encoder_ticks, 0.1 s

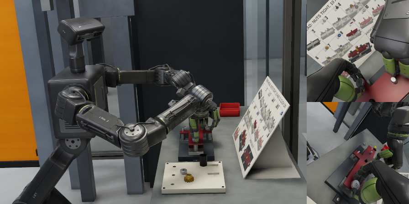R joints 72 36 -59 86 103 -86 -52, 489 -117 89, 1 0 -100, -15 99 0, 16, tips 15 31 124, 24 63 125, 5 61 124, -10 42 57, -22 41 51. L joints 83 21 -79 97 52 -83 64, 537 7 89, 0 0 -100, -98 18 0, 16, tips 16 -32 124, 24 -64 125, 6 -63 124, -10 -42 56, -22 -41 51. Torso joints 392. Base. Camera 526 -1689 703, -12 95 -28, 99 10 -7
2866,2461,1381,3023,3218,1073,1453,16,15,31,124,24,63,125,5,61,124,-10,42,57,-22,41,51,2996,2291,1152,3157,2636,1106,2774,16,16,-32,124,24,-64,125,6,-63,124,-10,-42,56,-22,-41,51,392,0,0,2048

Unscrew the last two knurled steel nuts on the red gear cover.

2904,2413,1347,2931,3274,985,1280,1,15,42,120,23,56,123,5,56,122,-10,42,56,-21,41,51,3002,2243,1144,3139,2591,996,2934,1,16,-42,121,23,-58,124,6,-58,123,-10,-42,56,-21,-41,51,391,0,0,2048
